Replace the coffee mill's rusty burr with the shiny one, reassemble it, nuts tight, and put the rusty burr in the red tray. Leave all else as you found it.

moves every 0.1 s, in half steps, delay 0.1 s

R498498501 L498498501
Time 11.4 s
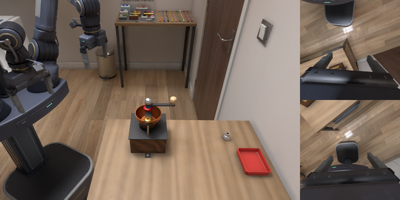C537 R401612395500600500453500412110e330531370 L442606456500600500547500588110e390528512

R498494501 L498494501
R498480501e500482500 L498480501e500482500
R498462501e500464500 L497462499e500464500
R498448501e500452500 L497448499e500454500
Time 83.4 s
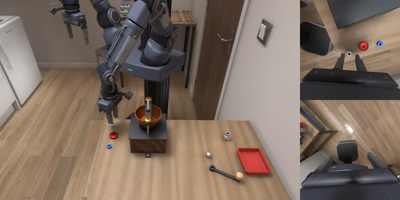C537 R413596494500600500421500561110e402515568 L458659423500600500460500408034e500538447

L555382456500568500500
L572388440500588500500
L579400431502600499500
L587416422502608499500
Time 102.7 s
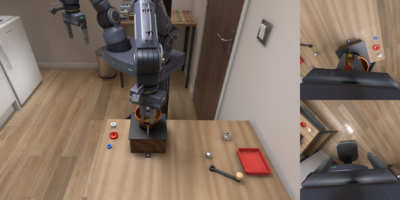C537 R413596494500600500421500561110e402515568 L497627388500600500406500535024e493530457

L502498503500470500500
hold
hold
hold
L499498503
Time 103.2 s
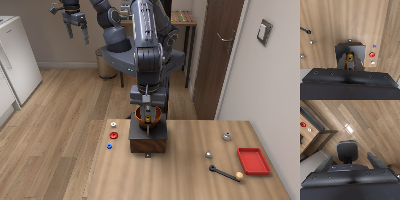C537 R413596494500600500421500561110e402515568 L498626388500600500401500513024e490531457

hold
L497498504
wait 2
L501482502500506500500
L507468501500518500500
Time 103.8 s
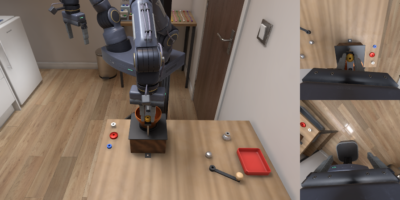C537 R413596494500600500421500561110e402515568 L497626388500600500401500513024e490531457

L528470493500546500500
L554486486500576500500
L572506478500598500500
L579522474500612500500
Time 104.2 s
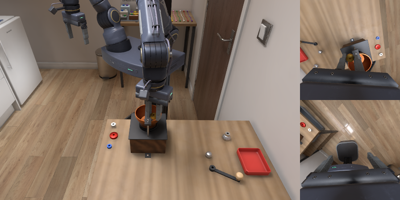C537 R413596494500600500421500561110e402515568 L503622386500600500409500542024e496529457

L578536475500618500500
L573540475500618500500
L571546479500618500500
L566550479498616501500
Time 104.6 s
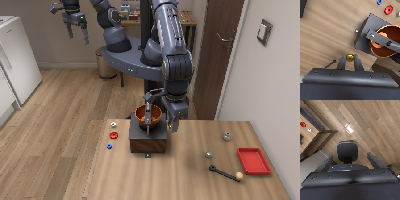C537 R413596494500600500421500561110e402515568 L520630380500600501480499598024e509533449

L563556481498618501500
L558560481500618500500
L553566484500620500500
L547570485498618501500
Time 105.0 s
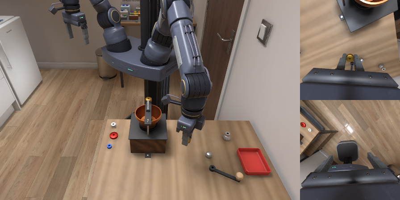C537 R414596494500600500421500561110e402515568 L532641376500600500551500586024e521541442

L540574489498618501500
L532576491499616498500
L522578495499604498500
L512572498498588501500
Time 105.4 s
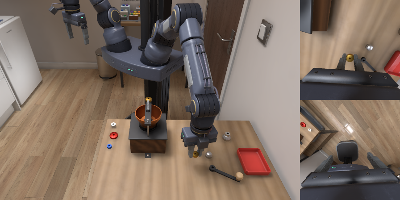C537 R414596494500600500421500561110e402515568 L541659373500600500600500510024e530552436

L505552502498554501500
L502534503500528500513
hold
L499502503
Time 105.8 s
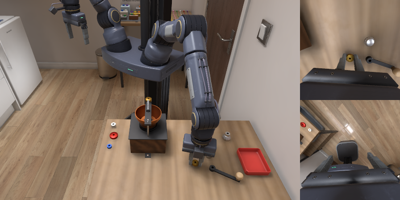C537 R414596493500600500421500561110e402515568 L542669373500600500597500476024e535560433

hold
hold
hold
hold
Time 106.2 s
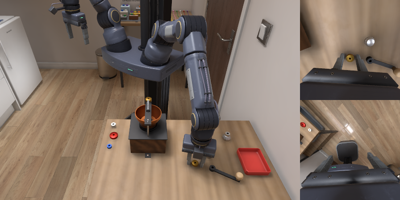C537 R414596494500600500421500561110e402515568 L542669373500600500597500476037e535561433

hold
L499480503500506500500
L499460503500516500500
L496430505498542501500
L491410512500570500500
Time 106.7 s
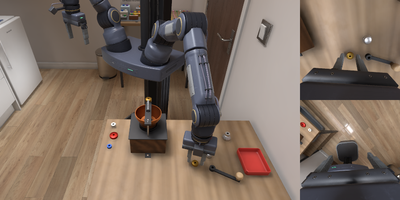C537 R414596493500600500421500561110e402515568 L542666373500600500596500471037e535558434

L479400523500592500500
L466404537500604500500
L455412548500610500500
L449422553500610500500
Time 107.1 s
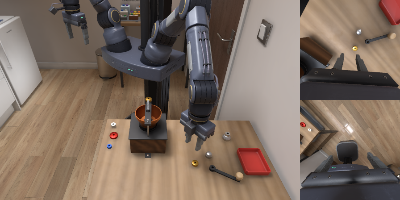C537 R414596494500600500421500561110e402515568 L537645378500600500554500416037e537545442

L442430560500610500500
L439434563500610500500
L435440568500610500500
L434446571500610500500
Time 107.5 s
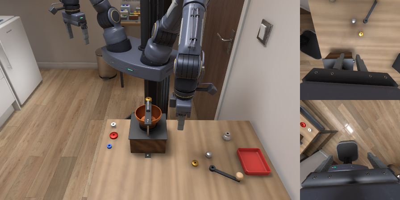C537 R414596494500600500421500561110e402515568 L525631390500600499479499402037e539532454

L431452573502612499500
L431458573502610499500
L429466574501608502500
L430474575501608502500
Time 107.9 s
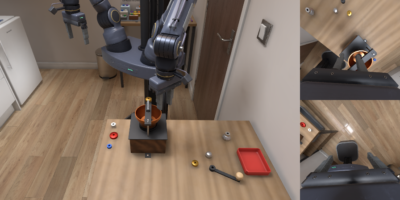C537 R413596494500600500421500561110e402515568 L511621404500600500416500446037e539523464

L436488570500610500500
L447504557500606500500
L468526536502594499500
L486540517503578501500
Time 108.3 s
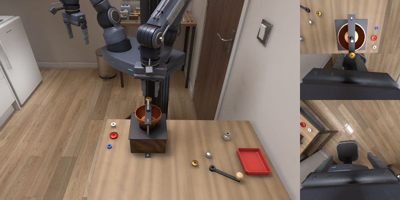C537 R413596494500600500421500561110e402515568 L498620417500600500402500521037e539520470

L497538504501548502500
L501528502499524503478
L500514504
hold
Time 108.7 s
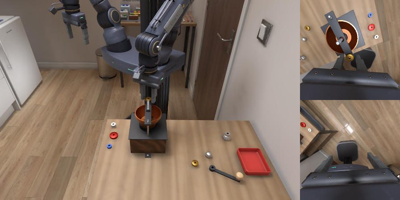C537 R413596493500600500421500561110e402515568 L498627418500600500413500549037e539523466

hold
hold
L498498501500500500500
hold
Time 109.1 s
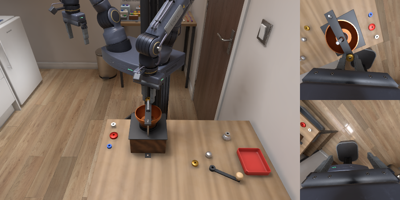C537 R414596494500600500421500561110e402515568 L498628418500600500413500549024e540523466

hold
L498498501500452500500
L498498501500404500500
L498498501500380500500
L498498501500382500500e492496502
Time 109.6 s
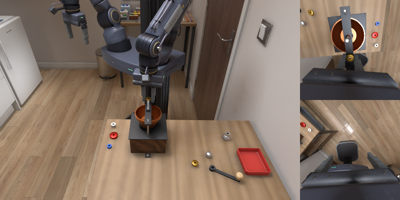C537 R413596494500600500421500561110e402515568 L498628418500600500400500509024e538522466

L498498501500380500500
L499498503500380500500
L499498503500380500500
L499498503500380500500
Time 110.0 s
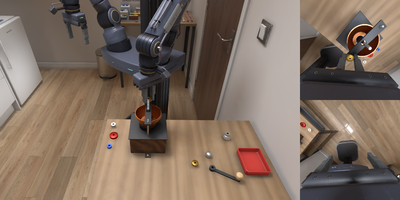C537 R413596494500600500421500561110e402515568 L498628418500600500428500430024e536521467

L499498503500382500500
L499498503500380500500
L499498503500378500500
L499498503500380500500
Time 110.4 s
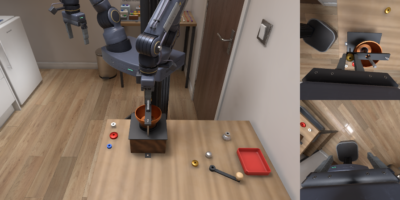C537 R413596494500600500421500561110e402515568 L498628418500600500505500400024e533520468

L499498503500380500500
L499498503500380500500
L499498503500382500500
L499498503500382500500
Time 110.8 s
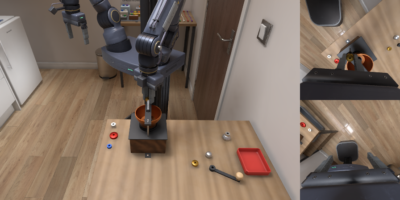C537 R413596494500600500421500561110e402515568 L498628418500600500578500438024e530518469

L499498503500378500500
L499498503500380500500
L499498503500378500500
L499498503500380500500
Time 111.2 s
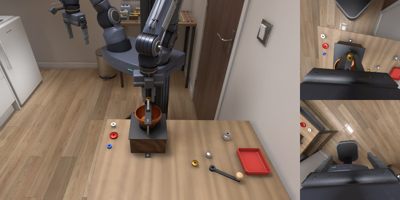C537 R414596494500600500421500561110e402515568 L498628418500600500598500518024e527517470

L499498503500380500500
L499498503500380500500
L499498503500378500500
L499498503500382500500e488498502
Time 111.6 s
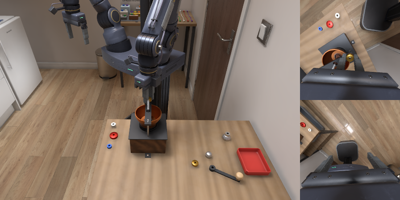C537 R413596494500600500421500561110e402515568 L498628418500600500550500586024e523517471

L499498503500380500500
L499498503500380500500
L499498503500380500500
L499498503500380500500
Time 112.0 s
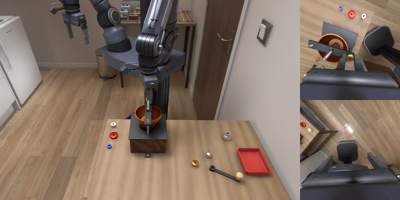C537 R413596494500600500421500561110e402515568 L498628418500600500467500595024e520516471

L499498503500382500500
L499498503500388500510e455496509
L498498501500428500500
hold
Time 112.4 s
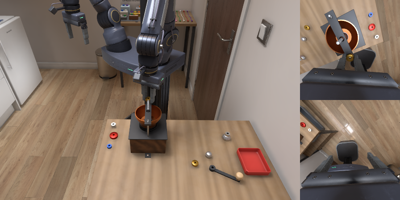C537 R413595494500600500421500561110e402515568 L498628418500600500409500542024e514515473

L498498501500496500500
hold
L502498503
L502498503500508500500e495500503
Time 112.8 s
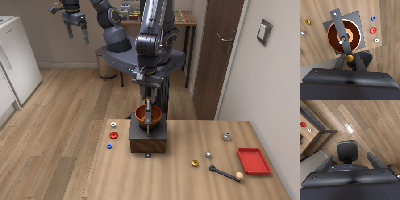C537 R413596494500600500421500561110e402515568 L497628418500600501407500537034e511515473

L502498503500548500500e497500502
L501500502500592500500
L501500502500618500500
L501498502498622501500
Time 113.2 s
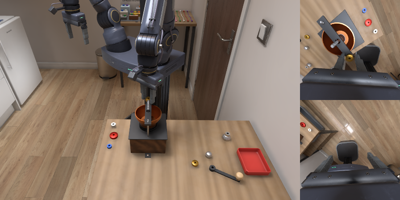C537 R413596494500600500421500561110e402515568 L497628418500600501431500573034e512515473

L501498502498624501500
L501498502500620500500
L501498502500620500500
L501498502500620500500
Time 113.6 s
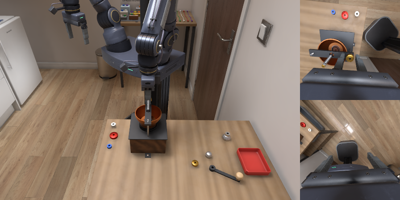C537 R413596494500600500421500561110e402515568 L498628418500600500501500600034e518516472

L501498502500622500500
L501498502500624500500
L501498502500624500500
L501500502500622500500
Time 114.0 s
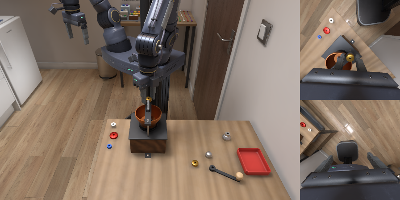C537 R413596494500600500421500561110e402515568 L498628418500600500583500555034e522516471

L499500503500622500500
L499498503500620500500
L499498503500622500500
L501498502500622500500
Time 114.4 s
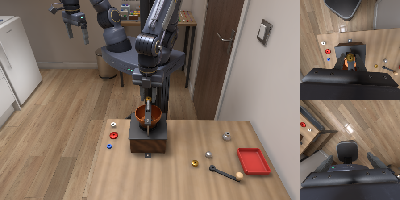C537 R413596494500600500421500561110e402515568 L497628418500600500596500472034e526517470

L501498502500620500500
L501498502500620500500
L501498502500622500500
L501498502500622500500
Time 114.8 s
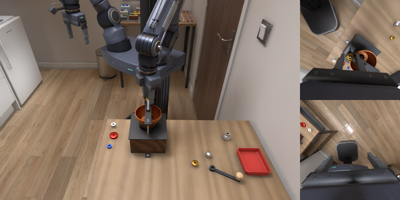C537 R413596494500600500421500561110e402515568 L498628418500600500540500408034e529518469

L499498503500620500500
L499500503500622500500
L501500502500624500500
L501498502500620500500
